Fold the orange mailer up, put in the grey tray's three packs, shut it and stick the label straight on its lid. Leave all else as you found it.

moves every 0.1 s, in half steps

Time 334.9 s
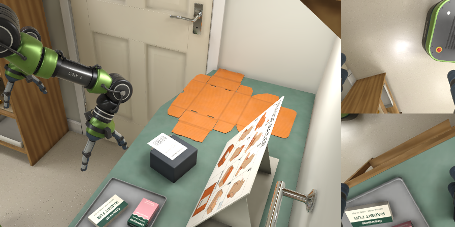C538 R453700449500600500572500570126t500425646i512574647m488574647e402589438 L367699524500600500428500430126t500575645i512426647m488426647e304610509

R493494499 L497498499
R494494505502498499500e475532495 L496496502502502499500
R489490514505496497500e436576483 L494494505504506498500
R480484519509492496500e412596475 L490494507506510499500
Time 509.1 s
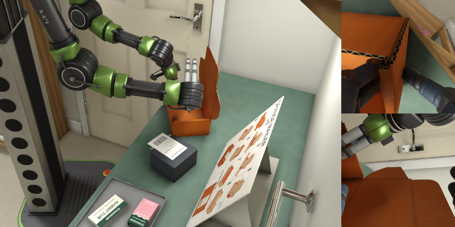C538 R522677525505504600501400504126t500424645i512574646m488574647e436638477 L515715554536592485494518598004t500512643i512490644m488491644e420641583

R502512553545494496500 Li500514494
R503514555545494496500 Lt500485493
R502516564538496497500
R503514579526498498500
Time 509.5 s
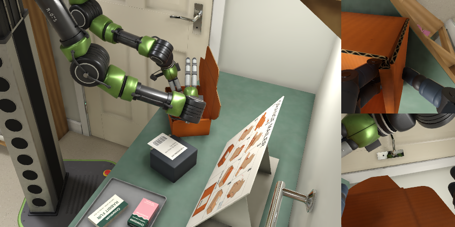C538 R523679533502480598500402480126t500424645i512574646m488574647e445634478 L515715554536592485494518598004t500512643i512491644m488491644e420641583

R502514595513500500500 L496502502500500500500
R501512606
R499510592
R499504556
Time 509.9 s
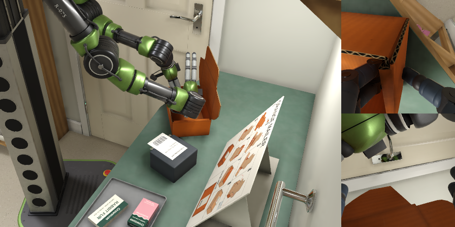C538 R523681549501471596500404471126t500424645i512574646m488574647e452631484 L515715554536592485494518598004t500512643i512491644m488491644e420641583

R498502523
L498502501
hold
hold
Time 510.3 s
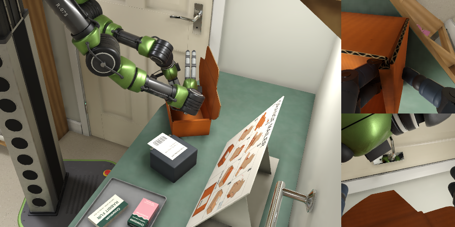C538 R523681554501471596500404471126t500424645i512574646m488574647e453631485 L515715554536592485494518598004t500512643i512491644m488491644e420641583

Lt500485494m500517492
hold
R497498499
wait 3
R496510497
R496520497502498499500
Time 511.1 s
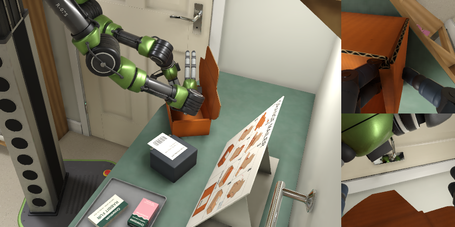C538 R523682553501471596500404471126t500424645i512574646m488574647e453631485 L514715554536592485494518598004t500512643i512491644m488491644e420641583

R497526495
R498524496
R496520497497500499500
R496518497495502498500
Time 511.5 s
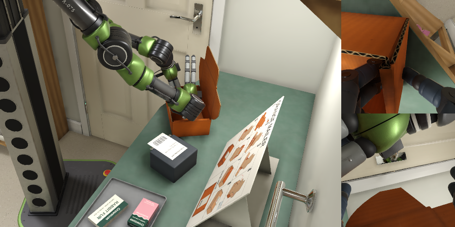C538 R523686553501470596500404470126t500429647i512574646m488574647e462625486 L514715554536592486494518598004t500512643i512491644m488491644e420641583

R495518498493504499500
R495520498495504498500t500494498
R495522498495504498500t500490496
R495522498495504498500t500485494
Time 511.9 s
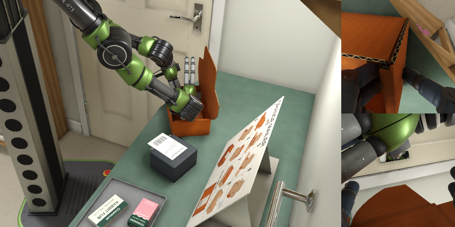C538 R523688553502472596499404472120t500438650i512574646m488574647e462625486 L514715554536592486494518598004t500512643i512491644m488491645e420641583

Rt500481492
R495516498496502500500t500476490
Rt500472489 Lt500486494i500514493m500518490
Rt500469487
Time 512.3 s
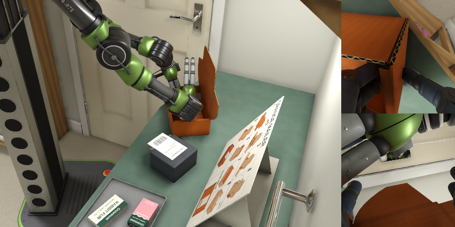C538 R523689553503473596499404473116t500441651i512574646m488574647e461625486 L514715554536592486494518598004t500511643i512490645m488491645e420641583

Rt500466485
Rt500466483
R495514498t500464481
Rt500463480
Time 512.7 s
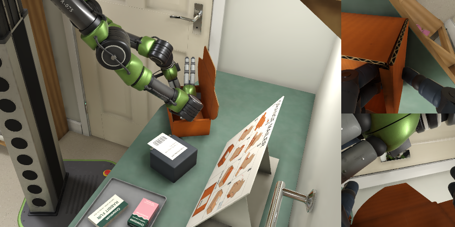C538 R523688553503473596499404473121t500436650i512574646m488574647e461625486 L514715554536592486494518598004t500511643i512490645m488491645e421641583

Rt500463479
Rt500463479 L501500502500500500500
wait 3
L503502501
Rt500466480
hold
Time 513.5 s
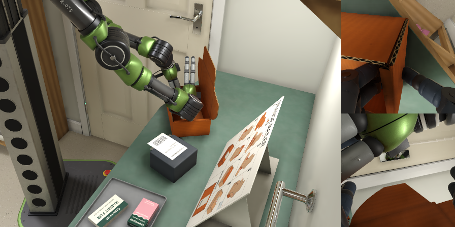C538 R523688553503473596499404473123t500434649i512574646m488574647e461626486 L515715554536592486494517598004t500511643i512490645m488491645e421641583

L501502502500500500500t500487495i500515493m500519490
Rt500469483i500499500m500499500 Lt500488495i500514493m500518490
R495510498t500493494i500490500m500491500 Lt500494498i500507497m500509496
R494494501496496500500t500495497i500497501m500498501 Lt500501500i500499500m500499500
R495476498496494500500t500503500i500491503m500492502 Lt500502500i500498500m500498500
